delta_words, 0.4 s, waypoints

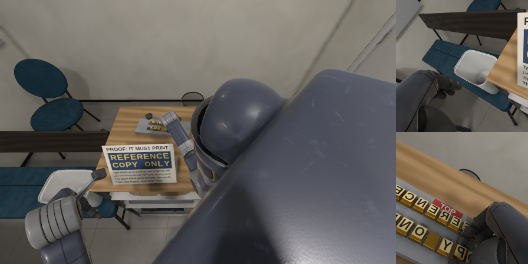R -162 736 556, -19 98 -3, 11 5 99, 10, tips 15 28 124, 15 63 126, 7 44 67, -10 42 60, -21 40 54. L -352 542 108, 0 100 0, 88 0 -47, 96, tips 15 12 123, 21 -106 124, 4 -106 125, -13 -107 122, -28 -104 102. Base. Head -62 54. Camera 771, 0 81 59, 100 0 0

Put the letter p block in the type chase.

R down 1 tipaway 0 open 6t500497500i500505500m500500500r500499501l500500500 L right 0 tipaway 0 B500500500 E501500
